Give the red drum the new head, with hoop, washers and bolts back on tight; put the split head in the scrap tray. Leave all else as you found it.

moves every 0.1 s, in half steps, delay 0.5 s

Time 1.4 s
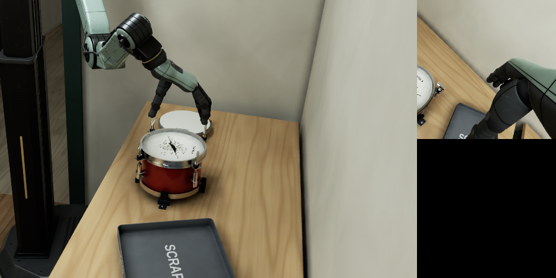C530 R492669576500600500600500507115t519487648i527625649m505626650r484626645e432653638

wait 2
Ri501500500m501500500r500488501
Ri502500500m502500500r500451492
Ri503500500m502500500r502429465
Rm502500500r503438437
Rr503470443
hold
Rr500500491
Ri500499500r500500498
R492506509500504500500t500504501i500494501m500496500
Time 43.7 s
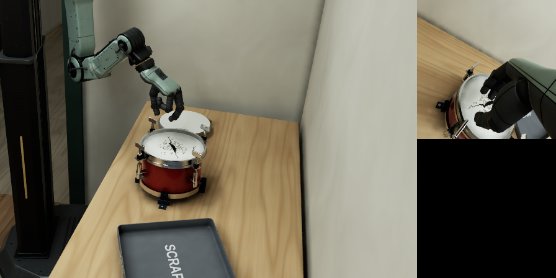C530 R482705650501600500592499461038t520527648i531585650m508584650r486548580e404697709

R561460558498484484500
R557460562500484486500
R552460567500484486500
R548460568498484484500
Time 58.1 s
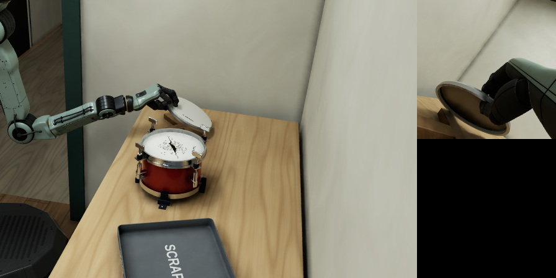C530 R487736729583552521550415513000t521552644i530569649m507568646r486551568e346765710

R438442452500486500500t501517494m498488494
R438444452500486500500
R437442451500488500500
R437442453500488500500
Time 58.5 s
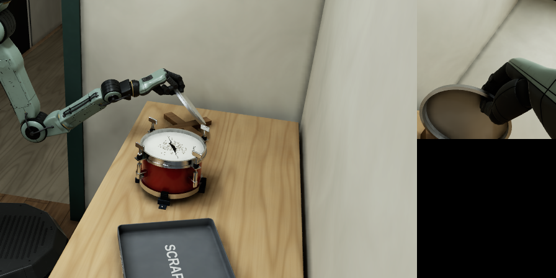C530 R489719727581553524551416515000t520552644i530566648m508567647r486551568e357762709

R437442453500486500500
R438444452500486500500
R439442450500488500500
R438444449501488501500t500516493i497484494m500487493
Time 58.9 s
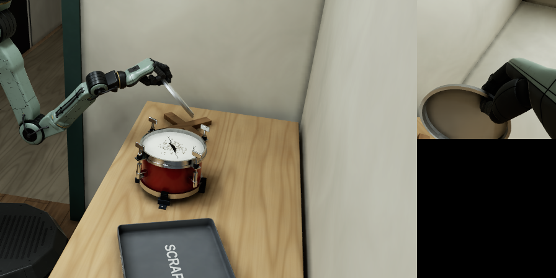C530 R476706717579553531549415520000t520552645i530566648m507566648r486551568e358761703

R438446449501488499500
R441450443501488499500
R443456435500490500500
R447466425500494500500
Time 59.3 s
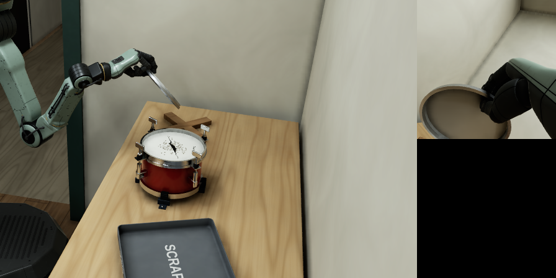C530 R462694707576553538547415524000t520552645i530566649m507566648r486551568e362759694

R452476420
R456484416
R460492412
R463496409500502500500
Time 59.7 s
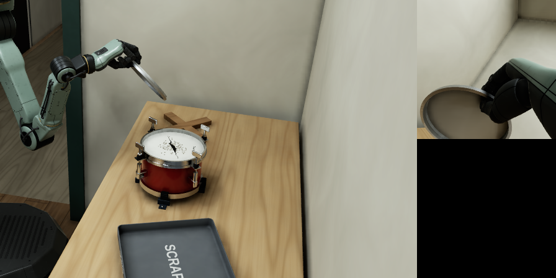C530 R448682696572553545545415528000t520552645i530565649m507566648r486551568e365754681

R464500410
R464498410503502500500
R464498410
R464500410500504500500
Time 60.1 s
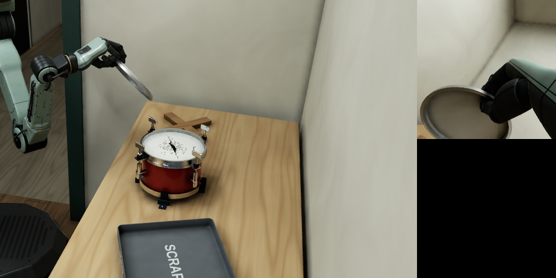C530 R437677679571553546545415529000t520552645i530565649m507566648r486551568e362750667

R464500410
R464498410500504500500t500516494i497485493
R464500410
R468504412500504500500
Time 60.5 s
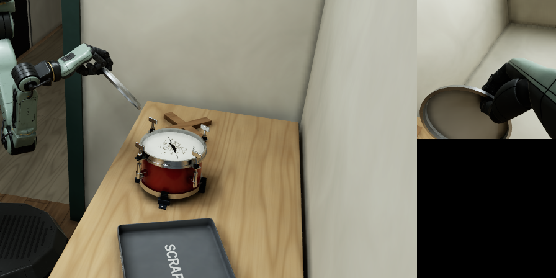C530 R429677659572553545545415528000t520552645i530565649m507566648r486551568e356747657

R472510410500506500500
R484522415499510501500
R498538421499514501500
R515554432500516500500
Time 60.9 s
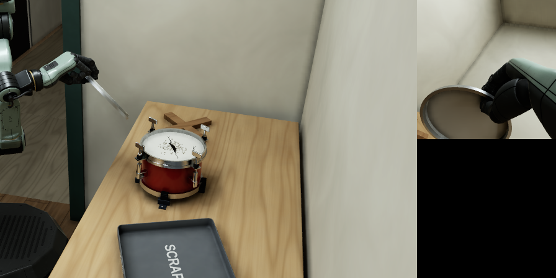C530 R420676639573553544546415527000t520552645i530565649m507566648r486551568e350742648

R531566444500518500500
R541572454500520500500
R543574461497520500500t499515493i498484492
R544574465497522500500
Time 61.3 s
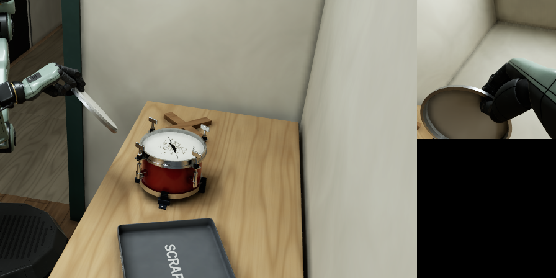C530 R414679619574553541547415525000t519552646i529565649m507566648r486551568e345737641

R546574464500522500500
R543570466500520500500
R538562472500516500500
R531548477499514501500
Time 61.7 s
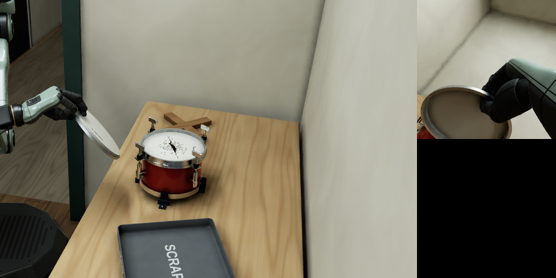C530 R420693606579553531549415518000t519552646i529565649m507566648r486551568e344740644

R524538481499512501500
R517526488499508499500
R510516493499506499500
R506508494500504500500
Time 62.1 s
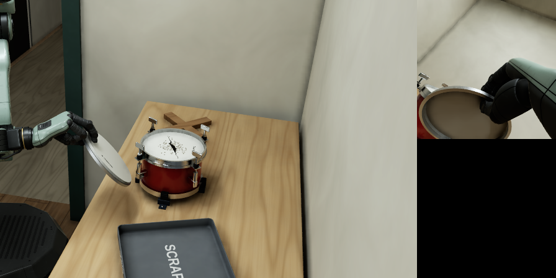C530 R430709597583553519552415511000t519551645i530564648m507566648r486551568e345745650

hold
R500500500
hold
Rt499515494i497486493m500487492
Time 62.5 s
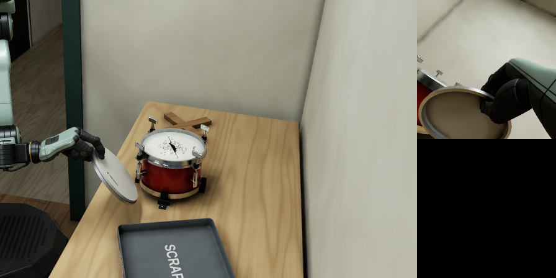C530 R435718592584553512553415507000t519551645i530564648m507566648r486551568e346747653

R501514501
R503540503
R499552501
R487546499
R473540496
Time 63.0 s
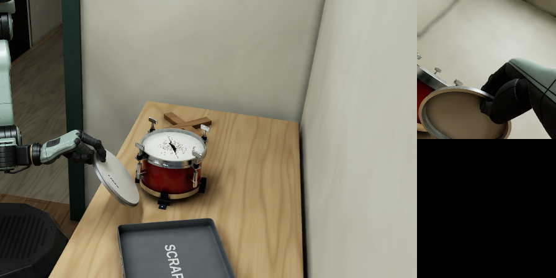C530 R436719591584553511553415507000t519551645i530564648m507566648r486551568e346747653

R460542495
R455550495
R455556495
R467548497
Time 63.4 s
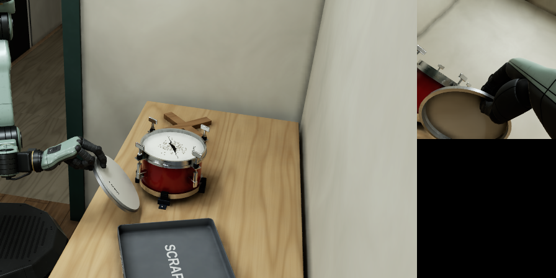C530 R436726592584553511553415506000t519551645i530564648m508566648r486551568e346748655

R486526497t500519493i497486494m499488494
Rt501522492
hold
hold
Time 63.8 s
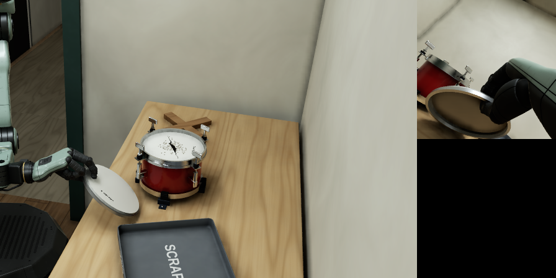C530 R429736591585552511552415507000t519549646i530564648m508565647r486551568e342751658

R490528499t501512496i499493497m499494497
R477552498t500499500i500499500m500499500
R477560498i499500500m501500500
R484554499i499500500m501500500
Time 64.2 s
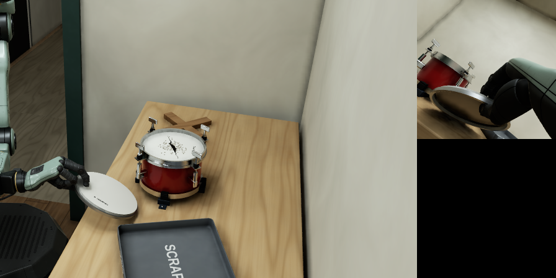C530 R424742590585551511551414506000t518546647i530564648m508566647r486551568e340752659

R490548499t499505499m500501500
R490546499t500505498i500499499
R493540499t500504498i500502499m499502499r500500501
R494532500t501499498i500509499m499508500r500498505
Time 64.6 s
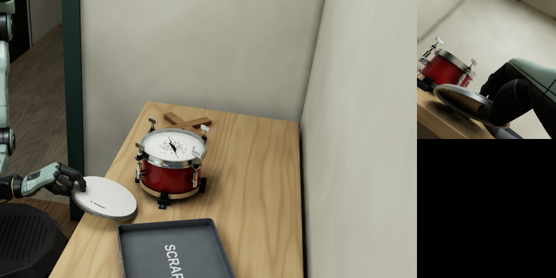C530 R421749590585551511551414506007t518540648i531566649m508567647r486551568e338753660

R493520499t501495499i500513499m499512500r500499506
R489508497t501492500i500513500m499513502r500499506
R470502496t501492501i500507501m500506502r500499507
R453500494t501496501i500501501m500500501
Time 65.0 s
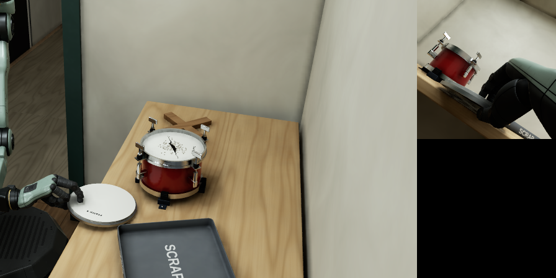C530 R418759590585551511551414506017t518535649i531571650m509572648r486551568e337753660

R443486493499500504500t500500501i500498501r500499504
R445474494499500507500
R466480495
R489492497500500503500t500501500r500500501
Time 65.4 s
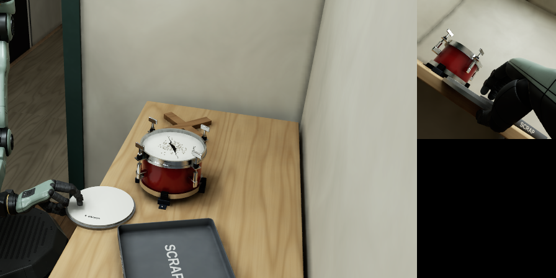C530 R416763589584553511552415506035t519530647i531585649m508585649r486550574e336753660

hold
hold
R494480500t500502500i500498500m501499500
R487462499t500501500i500499500
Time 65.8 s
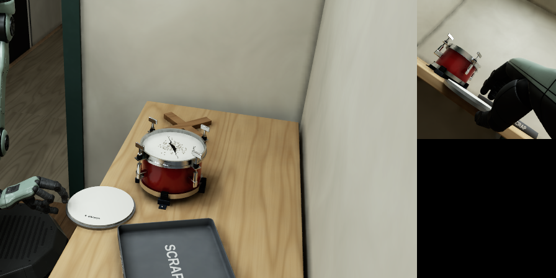C530 R404760588583555510555417507036t519528649i531584650m508583650r486549579e332753660

R489470500t501508498i500496499m500496499r500500499
R494482500t500501500i500498500m500499500r501500500
R493480499t500501500i500499500r501500500
R489472497t501510498i499494499m500495499r500500498
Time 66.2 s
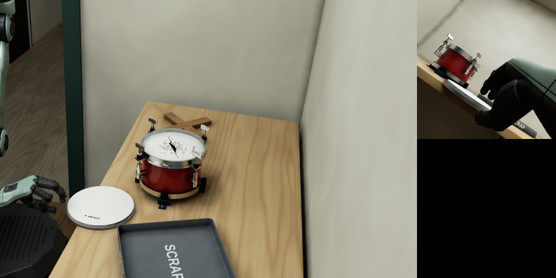C530 R403759588582556510556417507035t519529649i531583650m508583650r486549580e331753660

R493480499t500499500i500499500m500499500r499500500
R497492500t500501500i500499500m500499500
Rt499495502i501502501m500501501
Rr500500501
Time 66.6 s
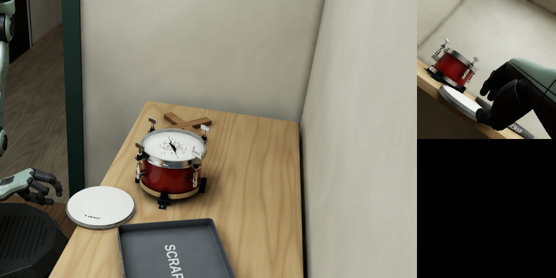C530 R401753587582556510556417507028t520533648i531580650m508581649r487549579e331753660

B501500500
B508500500
B517500500
B522500501
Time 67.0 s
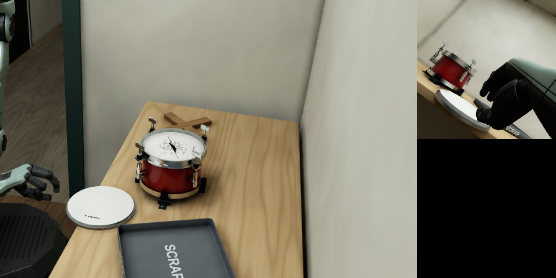C530 R400749587582556510556417507025t520534648i530578650m508579649r486549579e330753659

B516500501
hold
hold
hold
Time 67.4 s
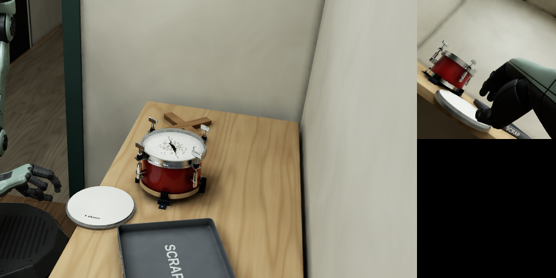C530 R402749587582556510555417507027t520533649i531579650m508579650r486549580e331753659

hold
hold
hold
hold
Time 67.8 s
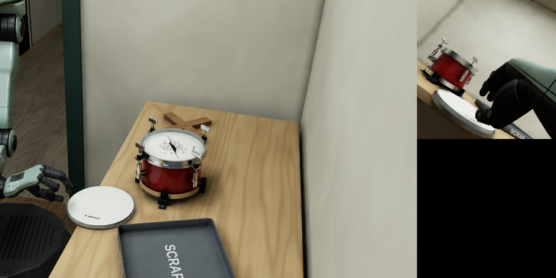C530 R408750588582556510556417507027t520533649i531579650m508579650r486549580e338753660

hold
hold
R513490515499504504500
R526476531499508510500
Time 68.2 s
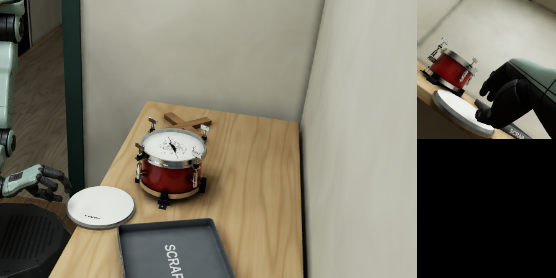C530 R408750588582556510556417507027t520533649i531579650m508579650r486549580e338753660

R536466546499510513500
R547460556499512516500
R552456561499514518500
R557452565500516520500
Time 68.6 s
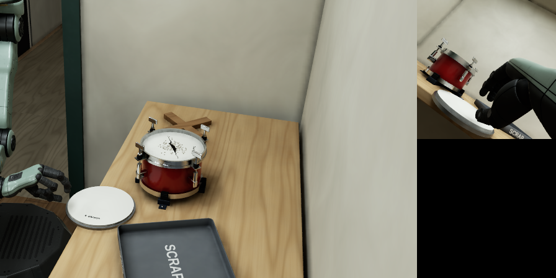C530 R408749588582557510556418507027t520533649i531579650m508579650r486549580e338753660

R557448568500516520500
R558448569500516520500
R561448569500516520500
R561448569502516521500
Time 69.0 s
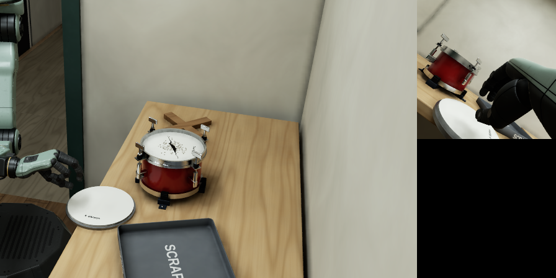C530 R417742598575566503566425502027t520533649i531579650m508579650r486549580e340757669

R561448569503516520500
R561450569503518520500
R561448567505518521500
R561448567506516520500
